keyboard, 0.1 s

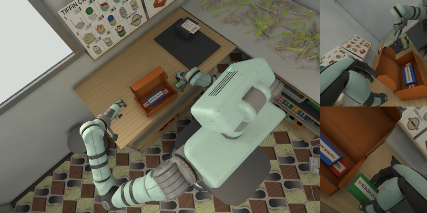R 45 897 485, 3 100 -4, -55 5 84, 40, tips 12 12 104, 18 65 105, 4 65 105. L -254 753 268, 13 94 32, -36 35 -86, 36, tips 12 -15 104, 18 -63 105, 3 -64 105. Base. Camera 1764, -8 93 35, 100 9 0

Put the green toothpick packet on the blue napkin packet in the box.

R> a20 f1 s16 x15 thumb 2 0 0
